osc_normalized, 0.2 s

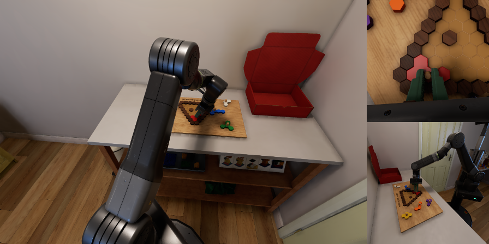R 341 -561 43, 36 11 -93, 30 -95 0, 11. Camera -109 -57 656, 53 -47 -71, -66 -75 0

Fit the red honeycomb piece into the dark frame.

[0.001, 0.000, 0.000, -0.001, 0.015, -0.002, 0.53]
